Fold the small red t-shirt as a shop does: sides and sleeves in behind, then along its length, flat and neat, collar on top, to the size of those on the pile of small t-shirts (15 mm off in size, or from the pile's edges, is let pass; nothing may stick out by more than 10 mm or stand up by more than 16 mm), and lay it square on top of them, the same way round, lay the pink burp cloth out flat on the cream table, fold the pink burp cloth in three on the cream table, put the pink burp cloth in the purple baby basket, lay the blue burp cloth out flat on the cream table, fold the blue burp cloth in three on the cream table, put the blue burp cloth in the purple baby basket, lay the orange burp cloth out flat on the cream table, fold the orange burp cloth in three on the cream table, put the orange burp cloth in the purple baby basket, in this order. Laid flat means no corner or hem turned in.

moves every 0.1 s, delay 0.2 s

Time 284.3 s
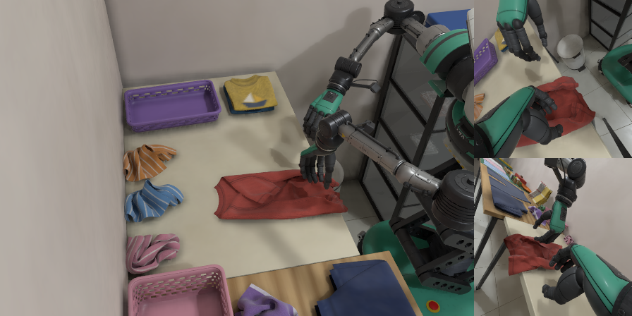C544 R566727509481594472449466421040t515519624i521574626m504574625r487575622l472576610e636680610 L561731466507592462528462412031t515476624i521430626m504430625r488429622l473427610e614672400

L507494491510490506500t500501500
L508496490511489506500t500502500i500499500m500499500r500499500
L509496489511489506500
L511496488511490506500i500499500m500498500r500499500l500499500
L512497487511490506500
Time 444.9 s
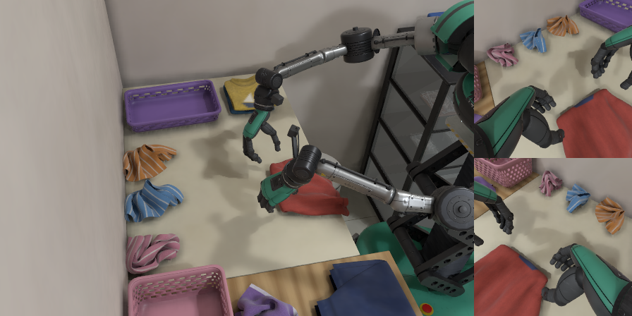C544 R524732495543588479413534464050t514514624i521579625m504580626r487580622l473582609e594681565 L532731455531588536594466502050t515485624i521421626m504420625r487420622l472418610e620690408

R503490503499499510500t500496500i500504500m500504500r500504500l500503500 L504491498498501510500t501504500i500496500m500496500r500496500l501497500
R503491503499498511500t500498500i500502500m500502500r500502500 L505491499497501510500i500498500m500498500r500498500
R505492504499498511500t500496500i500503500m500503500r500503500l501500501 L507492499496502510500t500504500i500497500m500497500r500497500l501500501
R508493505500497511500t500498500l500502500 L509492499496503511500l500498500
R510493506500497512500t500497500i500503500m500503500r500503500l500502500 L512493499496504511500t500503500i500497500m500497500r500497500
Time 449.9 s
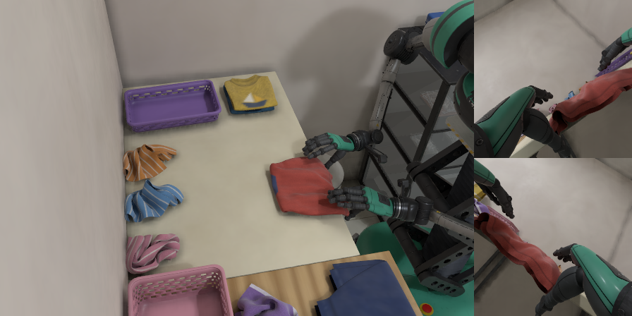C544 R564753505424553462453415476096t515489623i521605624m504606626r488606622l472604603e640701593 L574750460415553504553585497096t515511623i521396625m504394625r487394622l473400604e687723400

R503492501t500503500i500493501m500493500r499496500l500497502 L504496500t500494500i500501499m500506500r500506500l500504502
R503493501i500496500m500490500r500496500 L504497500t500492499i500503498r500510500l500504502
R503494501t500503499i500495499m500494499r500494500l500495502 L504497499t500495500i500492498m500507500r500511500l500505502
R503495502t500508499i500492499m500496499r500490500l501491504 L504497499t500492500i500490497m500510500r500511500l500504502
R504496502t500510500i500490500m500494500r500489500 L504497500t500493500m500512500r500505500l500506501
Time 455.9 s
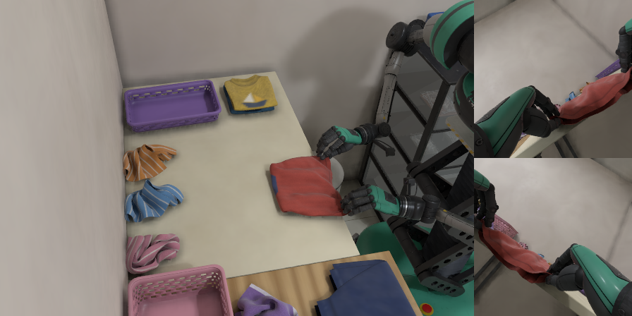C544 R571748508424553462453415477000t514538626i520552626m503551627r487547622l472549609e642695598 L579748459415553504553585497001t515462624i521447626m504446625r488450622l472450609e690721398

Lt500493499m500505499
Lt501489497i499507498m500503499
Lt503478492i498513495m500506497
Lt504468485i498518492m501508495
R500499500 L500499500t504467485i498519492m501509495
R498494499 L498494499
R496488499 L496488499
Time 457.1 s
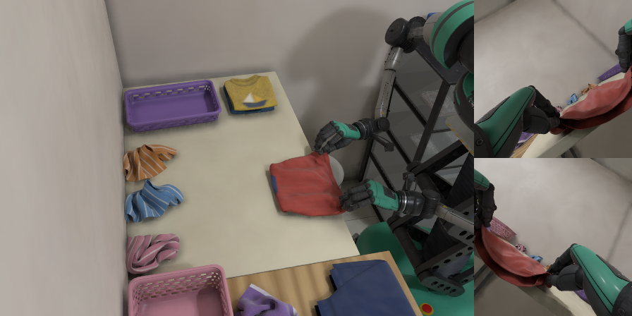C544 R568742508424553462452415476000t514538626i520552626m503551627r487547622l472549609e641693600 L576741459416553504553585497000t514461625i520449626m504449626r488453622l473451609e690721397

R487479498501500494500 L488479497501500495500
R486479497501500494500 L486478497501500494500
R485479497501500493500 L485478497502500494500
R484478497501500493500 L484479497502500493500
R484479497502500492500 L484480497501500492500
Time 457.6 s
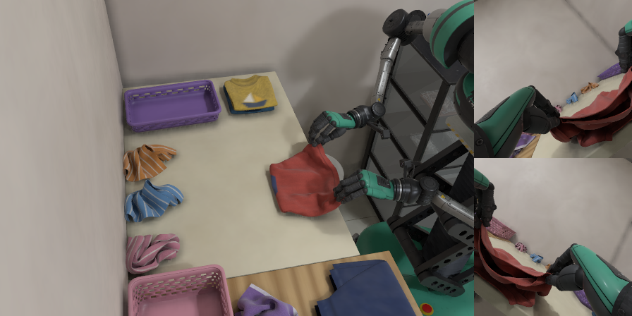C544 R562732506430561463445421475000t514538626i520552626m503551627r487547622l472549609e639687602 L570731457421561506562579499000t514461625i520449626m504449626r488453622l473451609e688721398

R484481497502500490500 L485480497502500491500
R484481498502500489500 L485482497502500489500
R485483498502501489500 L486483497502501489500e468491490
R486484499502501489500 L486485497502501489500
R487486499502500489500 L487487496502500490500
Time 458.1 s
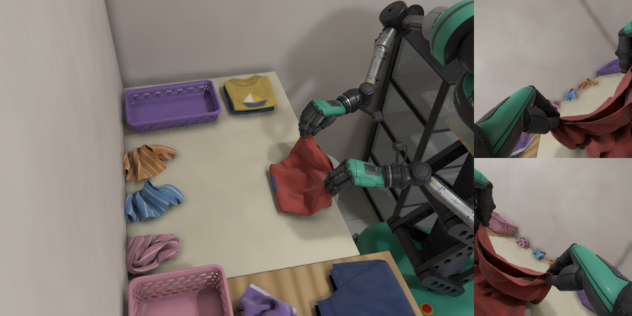C544 R554722505441573466432432472000t514538626i520552626m503551627r487547622l472549609e634680603 L562721456433573508574568502000t514461625i520449626m504449626r488453622l473451609e676720395

R487487499501500490500 L488487497502500490500
R488489500501500491500 L489488497502500491500
R489490499501500492500 L489490497502500492500
R493493499501500495500 L493494498501500495500
hold
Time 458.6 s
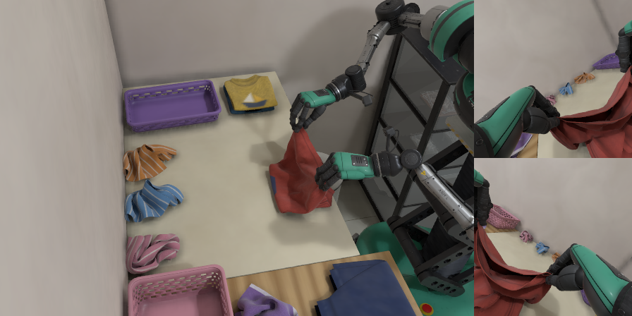C544 R547715504455584468421446469000t514538626i520552626m503551627r487547622l472549609e629677602 L556715454447584511584553504000t514461625i520449626m504449626r488453622l473451609e662716393

hold
L501499500
hold
hold
hold
hold
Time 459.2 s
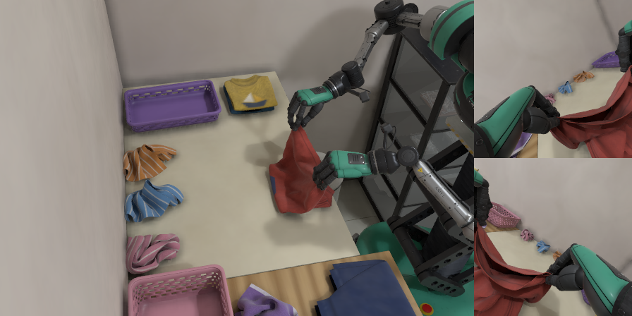C544 R546714504458585469420449469000t514538626i520552626m503551627r487547622l472549609e627676602 L555714454449585512586551504000t514461625i520449626m504449626r488453622l473451609e658715393

R497497502501500495500 L498497499501500496500
R493495503501500491500 L494494497501500492500
R490493504502501489500e489491497 L491493495502500489500
R490493504502501488500 L491493494502500487500
R491491504502500488500 L493492495502500488500
R493493504502499490500 L494493496502500490500
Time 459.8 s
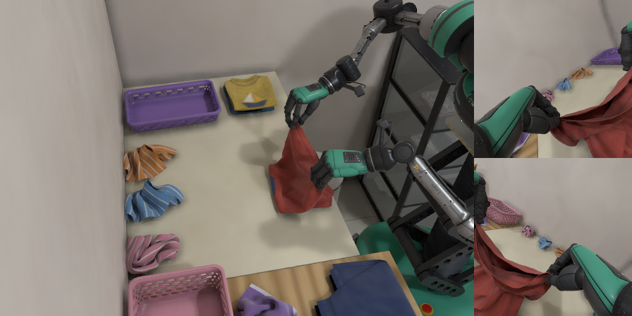C544 R544713505467590471415458469000t514538626i520552626m503551627r487547622l472549609e624674601 L553713453458590513591542505000t514461625i520449626m504449626r488453622l473451609e653713393

R496495502501500494500 L497495498
hold
hold
L500500500500500500500
hold
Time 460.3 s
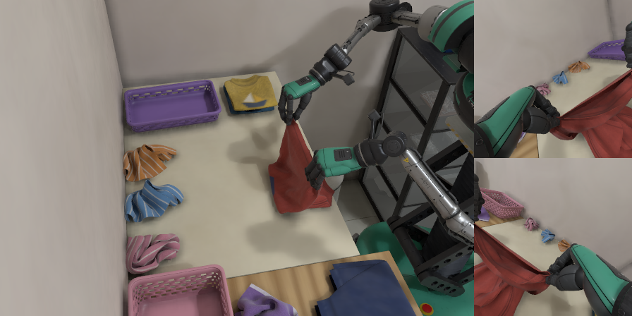C544 R541711506479594474410471468000t514538626i520552626m503551627r487547622l472549609e621673599 L551710451470594516595529506000t514461625i520449626m504449626r488453622l473451609e647710394

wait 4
L500499499
R500499500e500501501 Le497501498
R501498500e499504502 L500498500e494504498
Re498508502 Le491509499
Re497510502 L500498500e489513500
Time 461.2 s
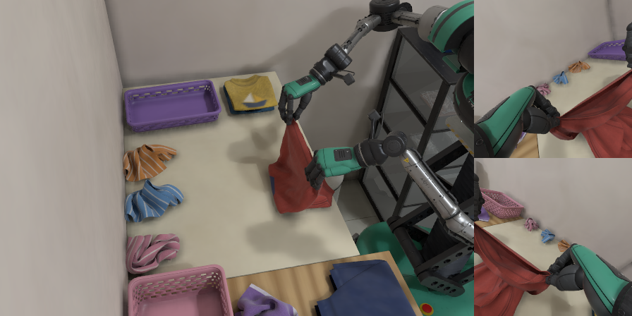C544 R541711506479594474410471468000t514538626i520552626m503551627r487547622l472549609e621673599 L551710451470594516595529506000t514461625i520449626m504449626r488453622l473451609e646710394

Re496512502 Le487516500
Re496514502 Le485517500
R500498500e496515502 Le483518501
Re495515502 Le483518501
R500499500e495515501 L501499500e483517501
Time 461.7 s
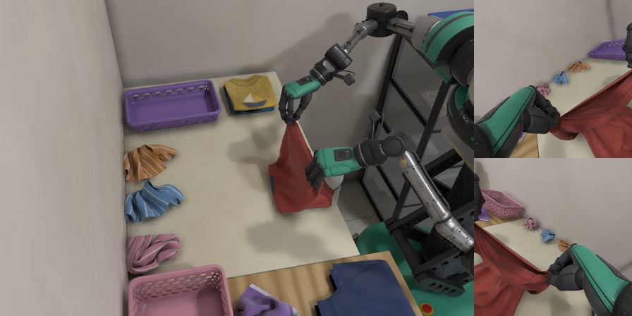C544 R541711506479594474410471468000t514538626i520552626m503551627r487547622l472549609e619679600 L551710451470594516595529506000t514461625i520449626m504449626r488453622l473451609e641717393

R500499499500499500500e495514501 L501500500e484515501
Re496513500 Le486512502
R501499500e497510500 Le489509502
R501501500e498506500 L500500500
Re499503500
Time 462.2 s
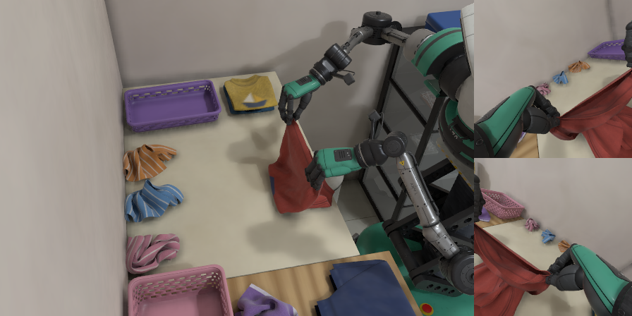C544 R541710506479594474410471467000t514538626i520552626m503551627r487547622l472549609e616686601 L551710451470594516595529506000t514461625i520449626m504449626r488453622l473451609e632725394

R500500500
hold
hold
hold
hold
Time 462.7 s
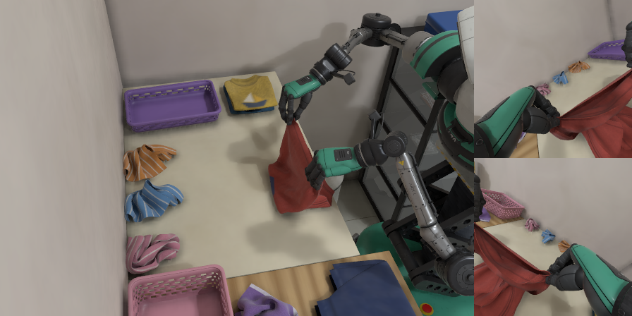C544 R541710506479594473410471467000t514538626i520552626m503551627r487547622l472549609e616688601 L551710451470594516595529506000t514461625i520449626m504449626r488453622l473451609e630727394

hold
B503500500
B509500500
B517500500
B524499499
B529499499
B533499499
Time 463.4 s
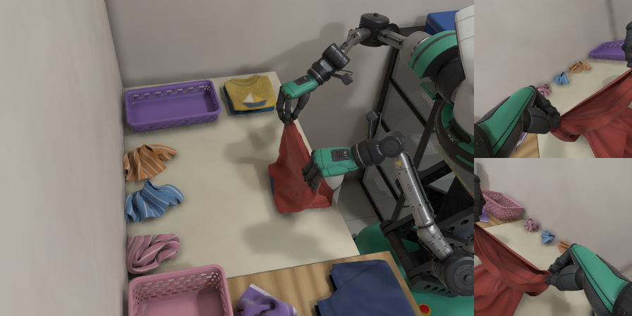C544 R538710506479594473410471467000t514538626i520552626m503551627r487547622l472549609e612688600 L548710450470594516595529506000t514461625i520449626m504449626r488453622l473451609e627727393

B536499499
B537499499
B536500499
B534500499
B531499500
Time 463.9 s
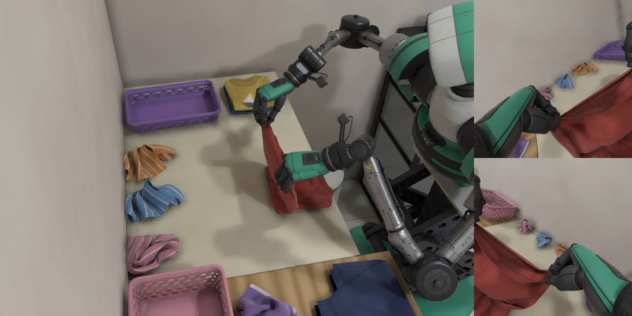C544 R520711503479594474410471467000t514538626i520552626m503551627r487547622l472549609e595688597 L530710447470594516595529506000t514461625i520449626m504449626r488453622l473451609e609727390

B526499500
B519500499
B512500499
L503498500
hold
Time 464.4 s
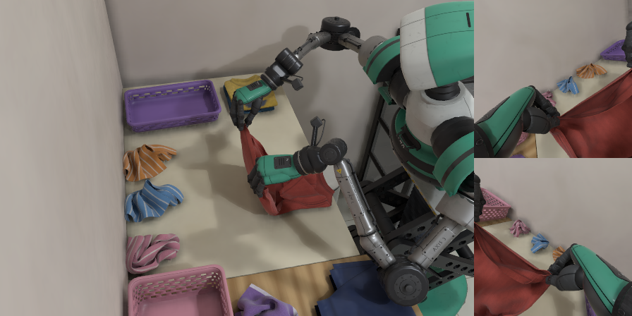C544 R505711501480594474410471468000t514538626i520552626m503551627r487547622l472549609e581688594 L515711445471594517596529505000t514461625i520449626m504449626r488453622l473451609e594727388

hold
hold
hold
hold
hold
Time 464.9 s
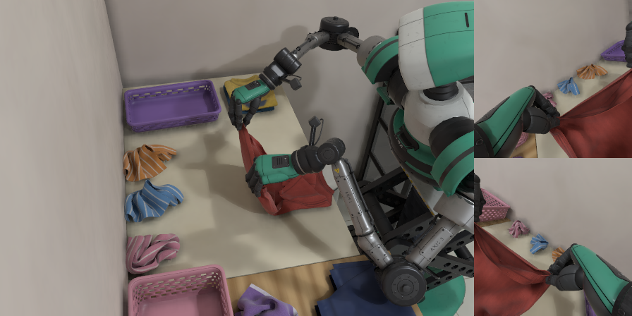C544 R504710501479594474410471468000t514538626i520552626m503551627r487547622l472549609e580688594 L514710445470594517596529505000t514461625i520449626m504449626r488453622l473451609e593727388

hold
hold
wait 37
R499500500 L499500500
R495503499500500498500 L495503499500500498500
R489506499501500495500 L489506498501500495500
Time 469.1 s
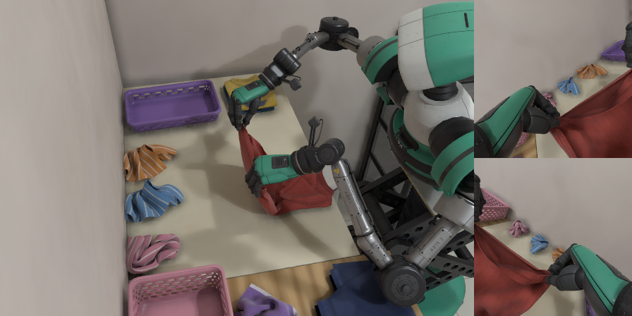C544 R504711500479594474410471468000t514538626i520552626m503551627r487547622l472549609e580688594 L514710445470594517596529505000t514461625i520449626m504449626r488453622l473451609e593727388

R486508498501500493500 L486508498501500494500
R485509498501500493500 L485509498501500493500
R485510498501500494500 L485510498501500493500
R484510499501500493500 L484510498502500493500
R483512499501500492500 L483512498502500492500
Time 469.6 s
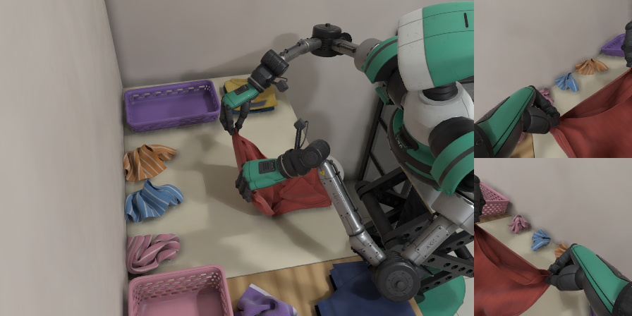C544 R498715500489596475407481467000t514538626i520552626m503551627r487547622l472549609e574692590 L508715444480596518598519506000t514461625i520449626m504449626r488453622l473451609e590726390

R482513498502500492500 L482513498502500492500
R481515498502500492500 L481515497501499492500
R481515498501500492500 L481516498501499492500
R482516499501500492500 L481516498501500493500
R482518499501500492500 L482517498502500493500
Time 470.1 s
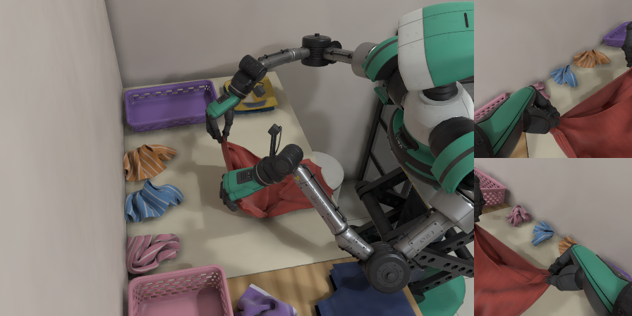C544 R489722499503598478406496466000t514538626i520552626m503551627r487547622l472549609e566697582 L499722443495598521600504507000t514461625i520449626m504449626r488453622l473451609e585723394

R482518499501500493500 L482517498502500493500
R483518499502500493500 L483518499501500493500
R485518499502500494500 L484517499501500493500e491488503
R487518499501500494500 L486517498501500494500e491487499
R488517499501500495500 L487516497501499495500e493490501
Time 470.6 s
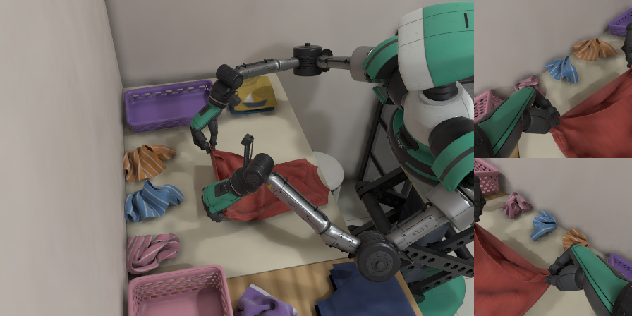C544 R480731498517597481406510466000t514538626i520552626m503551627r487547622l472549609e558700572 L490732442509597524599490506000t514461625i520449626m504449626r488453622l473451609e580719399

R490517499501500496500 L489517498501499496500
R491515499501500497500 L490515499501500497500
R492515500501500497500 L492514500501500497500
R492514500501501497500 L493514500500500497500
R493513499500501497500 L494513499500500497500
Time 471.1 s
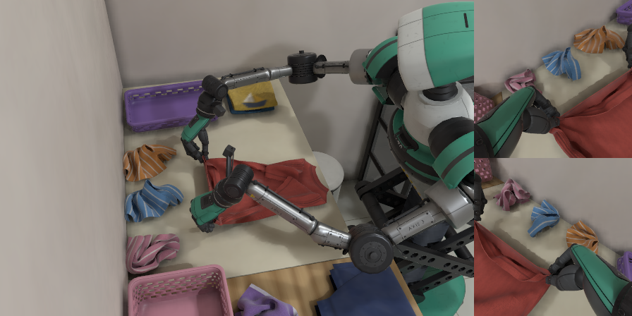C544 R474740497526595483408519466000t514538626i520552626m503551627r487547622l472549609e554702564 L484740441517595526598481506000t514461625i520449626m504449626r488453622l473451609e576715401

R496508499500500498500 L496508499
hold
hold
hold
hold
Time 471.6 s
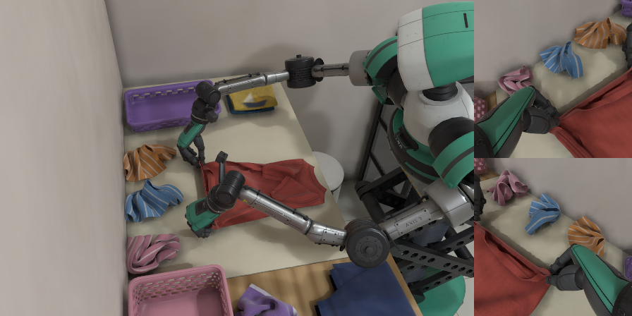C544 R472745497529594484408523467000t514538626i520552626m503551627r487547622l472549609e552703560 L482745441520594526597477506000t514461625i520449626m504449626r488453622l473451609e574713403

hold
hold
hold
hold
hold
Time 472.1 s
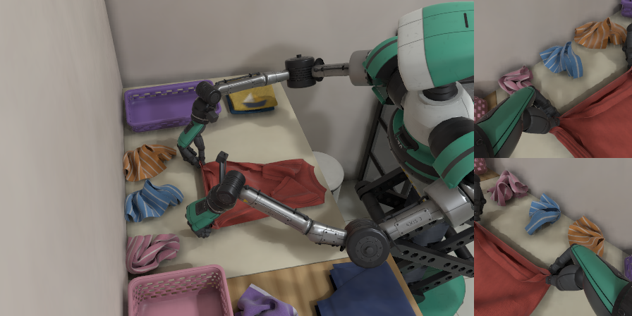C544 R472745497529594484408523467000t514538626i520552626m503551627r487547622l472549609e552703560 L482745441520594526597477506000t514461625i520449626m504449626r488453622l473451609e575713403

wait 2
R500495499500500499500 L500496501500500499500
R501491498500500498500 L500492501501500498500
R501490497500500497500 L500491502501500497500
R501491497501500497500 L500492502
R501491496501500497500 L499491503500500497500
R501491495501500497500 L499491504500500497500
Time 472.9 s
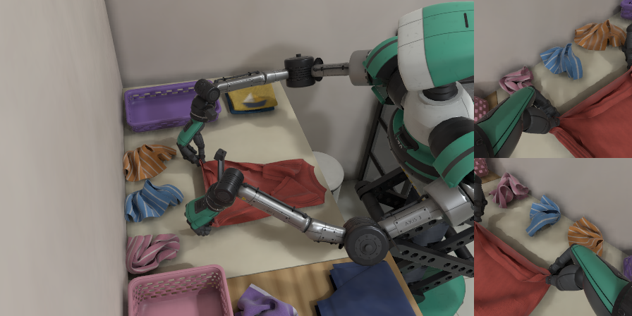C544 R472742496531594484409525467000t514538626i520552626m503551627r487547622l472549609e551702559 L482743442523594527597475506000t514461625i520449626m504449626r488453622l473451609e573712404

R502492492500500497500 L500491505501500497500
R502492491499499497500 L500492506502500498500
R503493489498499497500e496494494 L499492508502500498500
R503495487498500497500 L498494510503501498500
R502498487498500498500 L498497510503501498500
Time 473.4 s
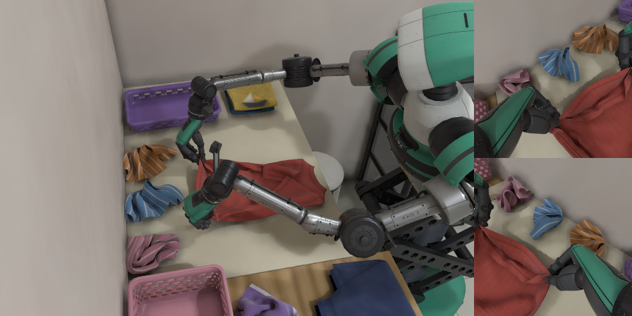C544 R473738493537592485411530467000t514538626i520552626m503551627r487547622l472549609e548700555 L482738444527592529595470505000t514461625i520449626m504449626r488453622l473451609e571708407

R502501487498500498500 L499502509502500498500
R502505488499499498500 L498505507502500498500
R502507490499499498500 L498508507503500499500
R502509491498500498500 L499509506503500499500
R502509492498500498500 L500509505
